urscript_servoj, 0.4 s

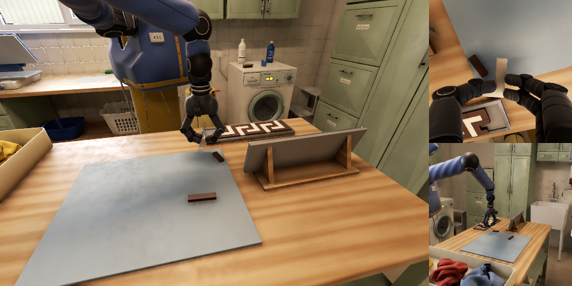R joints 111 32 -124 116 -63 6 -55, 678 -149 67, 1 0 -100, -71 -70 -1, 12, tips 0 -18 159, 15 16 160, -15 16 160. Torso joints 675. Camera 1202 -487 430, -69 51 -52, 60 80 -1
servoj([1.9362, 0.5591, -2.1561, 2.0246, -1.0967, 0.1010, -0.9513])
rq_move(235)
set_thumb([0.000, -0.018, 0.159])
set_index([0.015, 0.016, 0.160])
set_middle([-0.015, 0.016, 0.160])
set_torso([0.675])

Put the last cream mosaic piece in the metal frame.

servoj([1.9115, 0.4371, -2.1046, 2.1342, -1.0849, 0.0633, -0.9732])
rq_move(255)
set_thumb([0.000, -0.014, 0.156])
set_index([0.015, 0.013, 0.159])
set_middle([-0.015, 0.011, 0.158])
set_torso([0.676])
